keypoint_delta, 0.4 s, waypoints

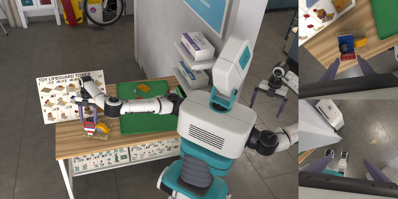R 635 943 1068, 0 100 0, 84 0 -54, 128. L -343 1124 1156, -3 98 -19, 99 1 -14, 72. Base. Camera 1246, 1 64 77, 100 -2 0

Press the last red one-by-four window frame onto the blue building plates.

R500500500 L532480531457501506537502503 B500500500
